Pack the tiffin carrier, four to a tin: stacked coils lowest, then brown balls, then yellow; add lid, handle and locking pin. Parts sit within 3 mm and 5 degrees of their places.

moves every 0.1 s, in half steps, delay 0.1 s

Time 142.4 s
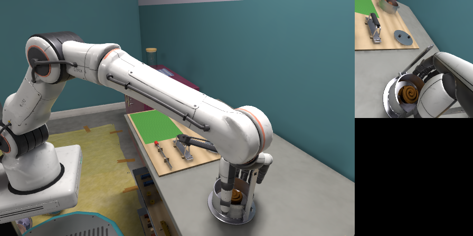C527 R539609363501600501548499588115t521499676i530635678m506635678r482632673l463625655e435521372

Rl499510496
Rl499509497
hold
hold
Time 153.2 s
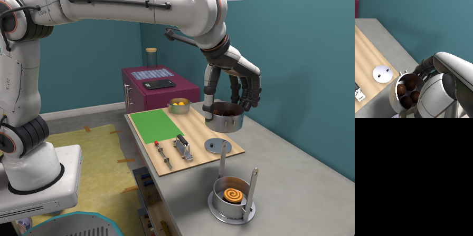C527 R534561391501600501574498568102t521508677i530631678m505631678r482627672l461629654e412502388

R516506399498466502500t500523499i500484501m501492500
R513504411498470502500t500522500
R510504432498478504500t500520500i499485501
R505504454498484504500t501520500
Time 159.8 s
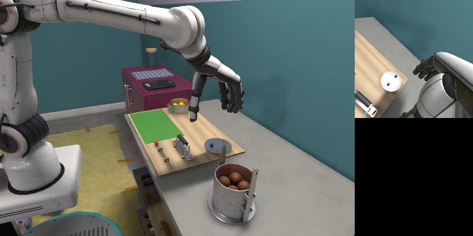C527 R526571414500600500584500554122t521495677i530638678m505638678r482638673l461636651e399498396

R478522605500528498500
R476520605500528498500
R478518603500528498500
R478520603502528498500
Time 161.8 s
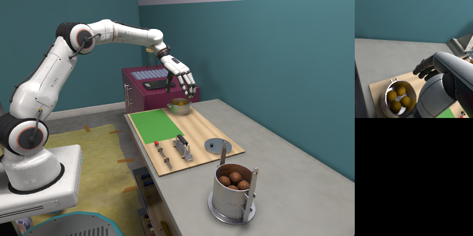C527 R502596521500600500587500451122t521495677i530638678m505638678r482638673l462636651e413521448

hold
hold
R500500498
R498502498500500500500
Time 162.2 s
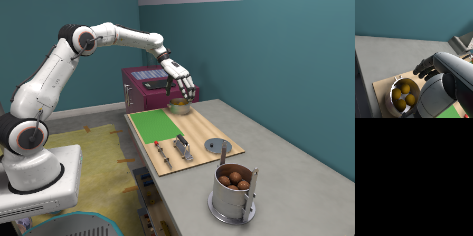C527 R502600522499600501587501451122t521495677i530638678m505638678r482639673l462636651e413522449

hold
R498504498
R500516498
R502528498
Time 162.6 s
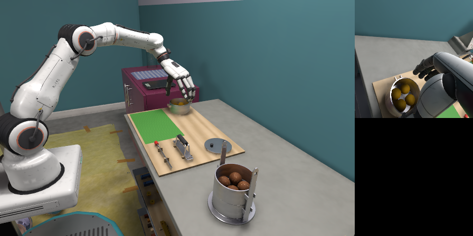C527 R502600522499600501587501451122t521495677i530638678m505638678r482638673l462636651e413522449

R502534496
R500534496
R500526498
R498518498
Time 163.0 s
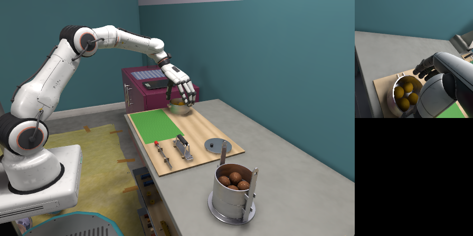C527 R503607522499600500587501451122t521495677i530638678m505638678r482639673l462636651e414523450

R498510498
hold
hold
Rt500502500i500497500m500497500r500496500l499496502
Rt500508500i500491500m500491500r500491500l499495502
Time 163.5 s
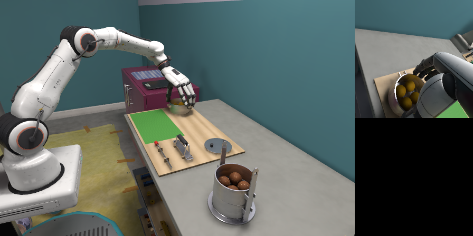C527 R503609522499600500587501451122t521495677i530638678m505638678r482638673l462636651e414523450

Rt500510500i500489500m500489500r500495500l500495502
Rt500506501i500497501m500499500r500496500l500501500
Rt500498500i499500500m500499500r500497500l500501500
Rt500507500i500495500m500497500r500493500l500497501
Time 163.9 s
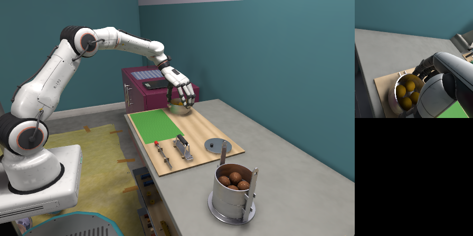C527 R503609522499600501587501451107t521502677i530631679m505631678r482631672l461631654e414523450

Rt501519500i500488500m500493500
Rt501530499i500483500m500491499
hold
Rt501528499i499483500m501491499r500498500l499501500
Rt501526499
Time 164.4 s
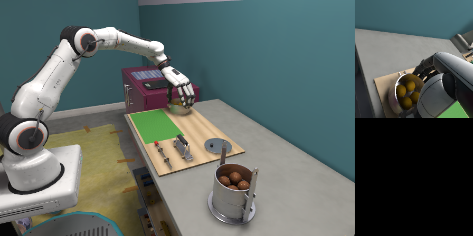C527 R503609522499600500587501451102t522505677i530629678m505629678r482625673l462625656e414523450

Rt501524499i499484500
Rt501523500i499485501m500492500
Rt501521500i499486501m500493500
Rt500519500i499487500
R500500498i499488500
R500500496
Rt501518500m501494499
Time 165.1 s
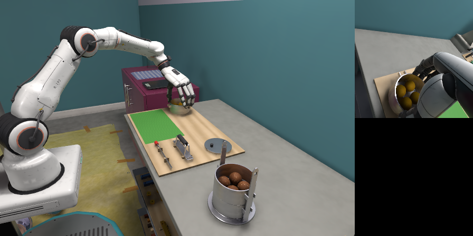C527 R503609522500600500587501451103t521505677i530629678m505628678r482623673l461626655e414523450

Rt500517500
Ri499489501
Rt500516501m500495500
R498486498i499490501
R498468498
R500438500t501521500i500487500m501493500
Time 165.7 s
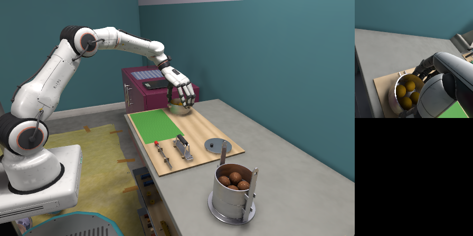C527 R503608521499600500587501451103t521504677i530629678m505629678r482623673l461626655e414523450

R500412498t501527499i500483500m501491499
R498396496t501529499
R498390494t501528499i499483500
R503392484500496500500t501526499i499484500
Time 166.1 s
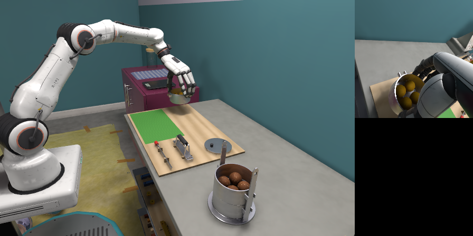C527 R503591521500600501587501451102t521505677i531629678m506628678r482623673l461626655e413520448

R506396468500490500500
R511406447500484500500t501524499i499485500
R514422427500480500500t501523500m500492500
R518446409500476500500t501522500i499486501m500493500
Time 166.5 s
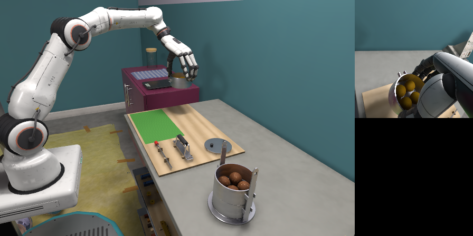C527 R504569515500600501591501458102t522505677i530629678m506628678r482623673l461626655e411515441

R520468397500472500500t501520500i499487501
R523484391500470500500t501519500i499488500
R523494389500470500500i499487500
R521498389500470498500t501520500
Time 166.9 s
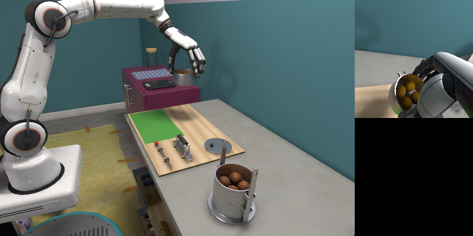C527 R509561494499600501597501477103t522505677i530629678m505629678r482623673l461626655e404503423

R521500389500470498500
R521500391500472498500t501518500m501494499
R523500389500472498500i499488500
R523500389500470498500t500517500
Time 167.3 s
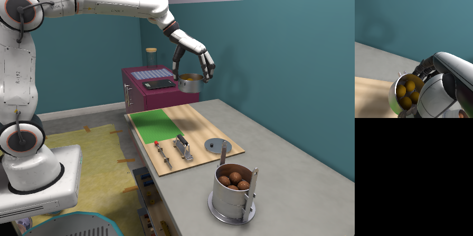C527 R514561471499600501600501501103t522505677i530629678m505628678r482623673l461626655e395498408

R523502389498470498500i499489501
R523502389498472500500t500516501
R523500389500472500500i499490501m501495500
R523500391500470500500
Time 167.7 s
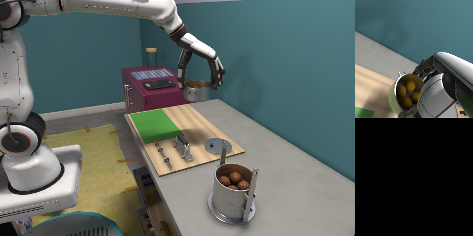C527 R520561447499600501597500524103t522504677i530629678m505628678r482623673l461626655e391497401

R523502389498470500500t501522500i499487500m501493500
R523502389498470500500t501527499i499484500m500491500
R521502391500470500500t501529499i499483500
R521502393500470500500t501528499
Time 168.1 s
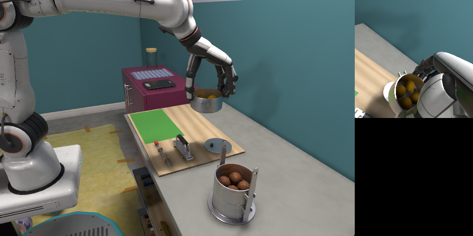C527 R525561423500600501589500546102t522505677i530629678m506628678r482623673l461626655e395497398

R523504389498470500500t501526499m501491499
R523504391498470500500
R523504391500470502500t501524499i499484500
R523502391500470502500
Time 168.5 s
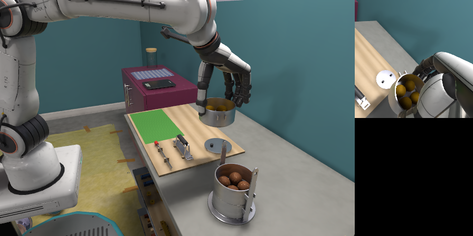C527 R531561400501600501576499565102t522505677i530629678m505628678r482623673l461626655e407500392

R523504389498470502500t500523499i499485500m501492499
R523504393498472502500t500522500i499487501m501493500
R520504401498472502500t500520500i499488500m501494499
R515504421498478502500t501517501i499489501m501495500
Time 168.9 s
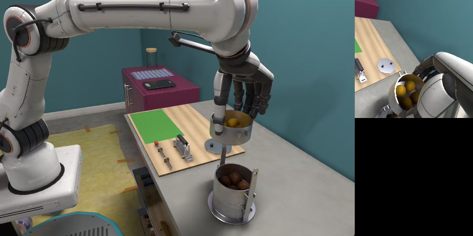C527 R536561377501600502559498581102t522505677i530628678m506628678r482623673l461626655e424510380

R512504443500484502500i499489500
R506502470500492502500t501516501
R501502490498498502500t501520500i499487500m500493499
Rt501524499i499486500
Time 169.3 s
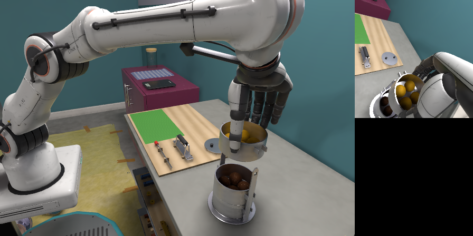C527 R539562363501600502548497588103t522504677i530628678m506628678r482623673l461626655e435521371

hold
Rt501523500m501493500
Rt500520500i499487501
Rt500517501i499488501m501494500
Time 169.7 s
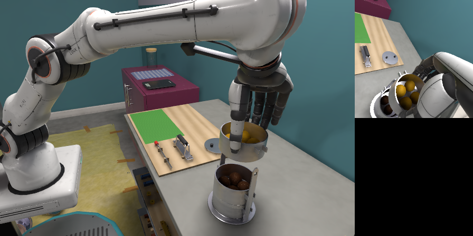C527 R539562363500600501548499588102t522505677i530629678m505629678r482623673l461626655e435522371

R498500504t500515501i499489501
hold
Rt501521500i499487501m501493500
Rt501527499i499484500m501492499
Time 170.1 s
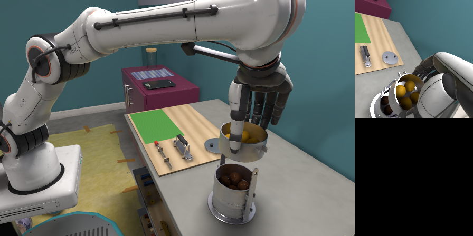C527 R539562363500600501548499588103t522504677i530629678m506628678r482623673l461626655e435521371

Rt501529499i499483500m500491499
R498504502
R498520502t501527499
R498540502
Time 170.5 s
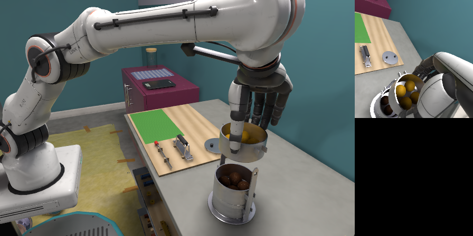C527 R539563363500600501548499588102t522505677i530629678m505628678r482623673l461626655e435521371

R496562500500498500500t501525499i499484500m501492499
R496572500
R498568500500500500500
R498554502t501523500i499485500
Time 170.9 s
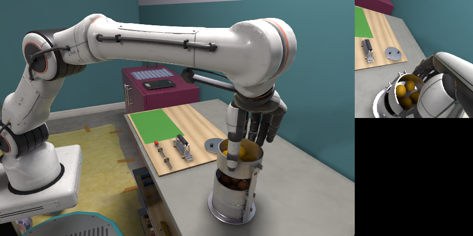C527 R539577363500600502548499588102t522505677i530629678m505628678r482623673l461626655e434520372

R498536502t500521500i499486500m501493500
R498522502t500520500i499487500
R498516500t500519500m501494500
R498512500t500518500i499488500
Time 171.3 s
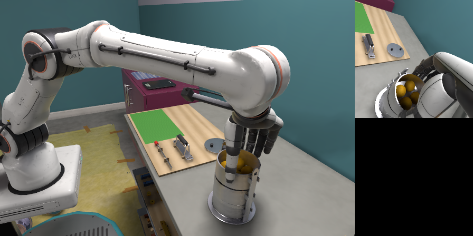C527 R539584364500600501548499588103t522505677i530629678m506629678r482623673l461626655e433519372

Rt501517500
R498502502
Rt501516501i499489501
R498502500
Rt501515501i499490501m501495500
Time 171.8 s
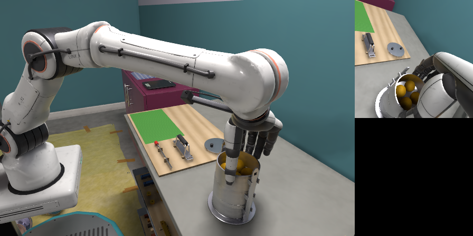C527 R539585364500600501548499588103t521504677i530629678m506628678r482623673l461626655e433519372

R496502500t501518500i499489500m501494499
Rt501515500i499491500m500495499
Rt500504500i500497500m500499500
Rt500499500i500501500m500501500r500501500l500501500
Rt500498500i500501500r500502500l500502499
Rt500498500i500502500m500502500r500503500l500502499
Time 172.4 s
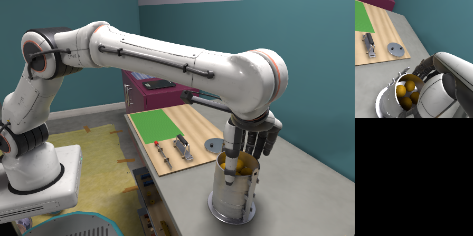C527 R539585364500600501548499588106t521503677i530630678m505630678r482623673l461626655e433519372

Rt500498500i500502500m500502500r500503500l500504499
Rt500494500i500506500m500507500r500508500l499509497
Rt500495500r500512500l499513495
hold
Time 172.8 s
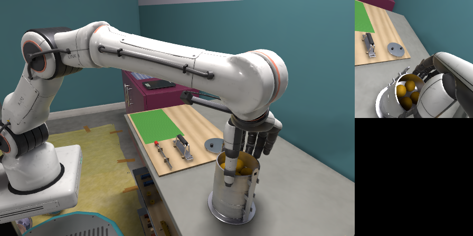C527 R539586364500600501548499588116t521498677i530635678m505635678r482630673l461631653e433519372

Rt500499500
R498496502
R498482502l500502499
R498464502
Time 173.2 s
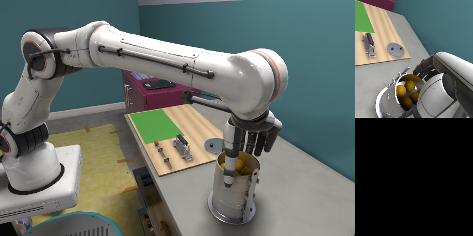C527 R539585364500600501548499588120t521496677i530637678m505637678r482638673l461637651e433519372

R498446500
R498438500
R498448500
R500464500
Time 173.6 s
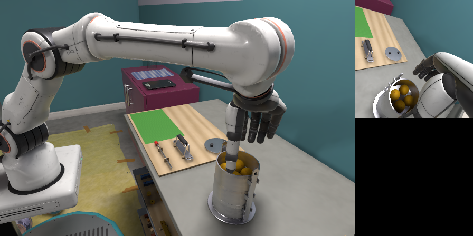C527 R539573364500600501548499588120t521496677i530637678m505637678r482638673l461637651e433519372

R500484502
hold
hold
hold
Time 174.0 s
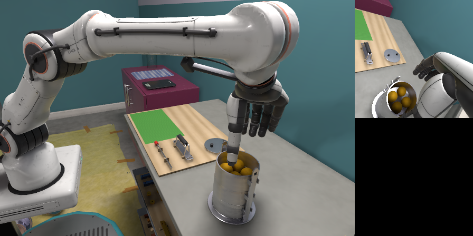C527 R539570364500600501548499588120t521496677i530637678m505637678r482638673l461637651e434520372

hold
Rt500498500i498502500m500489499r500497500
Rt500495500i495506500m501459487r500469496l501488504
R498500500t500491499i493509499m502433456r502431469l505451500
Rt500491499i494505500m503442436r503431440l509422468
Ri496505499m502471453r502458437l507438434
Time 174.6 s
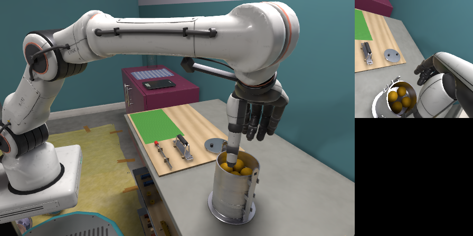C527 R539570364500600501548499588106t521490676i525644677m506591660r484598664l463615658e434520372

Rr501489457l502475441
Rm500499491r501498481l500501468
Rm500500493l501501493
R498502506t500503501i500496501r501500497l501501495
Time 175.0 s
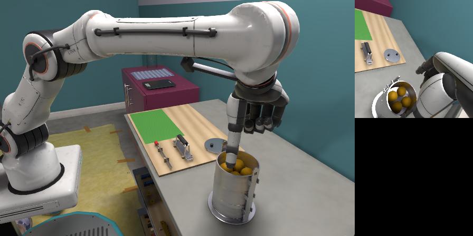C527 R539570364500600501548499588098t521485675i521647677m508562611r485557597l469554590e434520372

R499500520500504500500t500508501i500491501r500500498
R500496540500512500500t500511501i500488500
R500494568498518500500t500512500i500490499
R500494590498524500500t500511500i500491500
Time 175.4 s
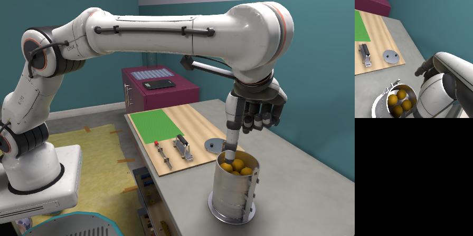C527 R539570368499600502551499586084t521493677i521636679m508562606r486557594l470555585e432517374

R502500600500526498500t500512500i500489500
R502508604500528496500t500513500i500487500
R502520602500528498500t500512500i500489500
R502530600500526498500t500510500i500495500
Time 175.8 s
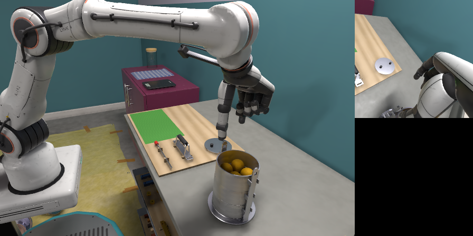C527 R539570388499600501567500574062t521508677i521621678m508562606r486557594l470555585e422508385

R502544594500524496500t500502500i500496500m500500499
R500554592498524496500t501510500i501486499m501500496r500501497l500500497
R501560586500524496500t500499500i500499500m500500499r500501500l501500500
R501562586500522496500t500511499i500493499m500500498r500500499l500500499
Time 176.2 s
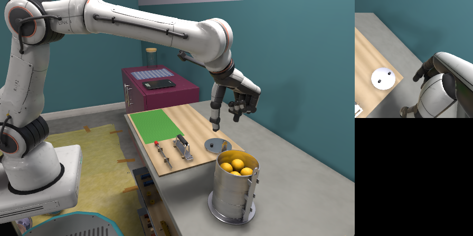C527 R540579408498600501580501560048t521517677i522611678m509562605r486557593l470555584e415504393

R501564586500522498500t499498500i499507500m500500502r500500502l500500501
R501564582500522498500t500498500l500500501
R502570570500518498500
R501570554500514496500
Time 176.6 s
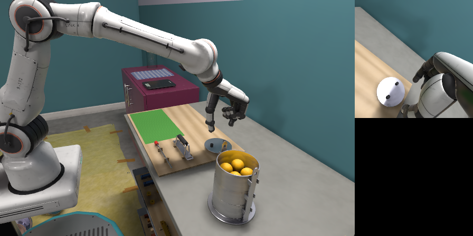C527 R540593426498600501589501546046t521520677i521613678m509562605r486557593l469555584e414503399

R498558530
R497540512500502498500
R500520502
hold
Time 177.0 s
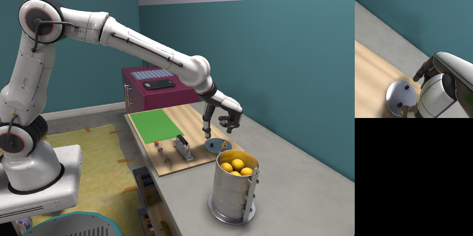C527 R540605434499600500592501540048t521519677i521614678m509562605r486557594l470555585e417505402

hold
hold
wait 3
R498502498
hold
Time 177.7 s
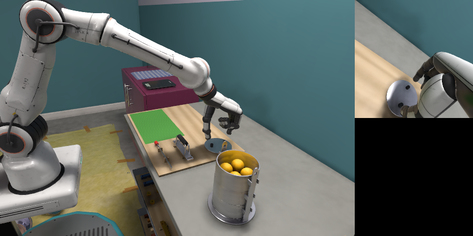C527 R541605434499600500592500540048t521519677i521614678m509562605r486557594l470555585e417505402

hold
R500502500
R500516500
R500530500
R498538500
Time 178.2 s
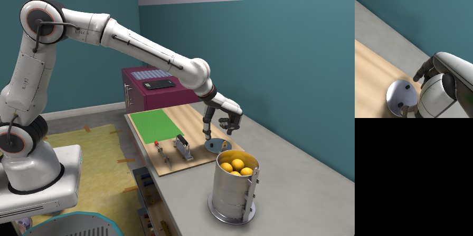C527 R541606434499600501592500540048t521519677i521614678m509562605r486557594l470555585e418505402

R498534500500502498500
R498530500
R498522500
R500512500
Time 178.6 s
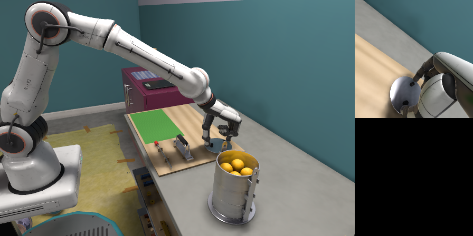C527 R541614434500600501592500539048t521519677i521614678m509562605r486557594l470555585e420506403

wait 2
Rt500505500i500497500
Rt500507500i500495500
hold
Rt500505500i500500501
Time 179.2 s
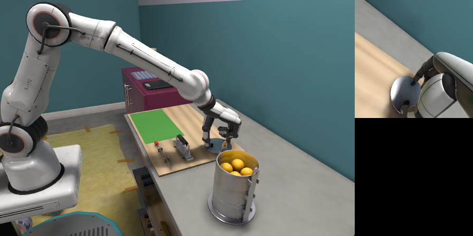C527 R541615434500600501592500539045t521520677i521612678m509562605r486557594l470555585e420506403

Rt500506500i501494500m500500499r500500499l501500499
Rt501512499i502488499m500500496r500500496l501500496
Rt501518497i502482497m500499495
Rm500500495r500500496l501501496
Rt501519497i501481497m500500495r500500496l501501496
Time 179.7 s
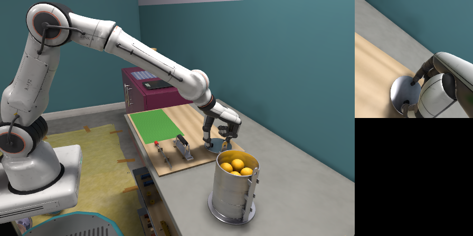C527 R541615434500600501592500539042t521523677i521610678m509561601r486557590l470556581e420506403

Rm500500496r500500496
Ri502482498m500500496r500501496l500501497
R498502500m500500496r500501496l500501497
R498486500m500500496r500501496l500501497
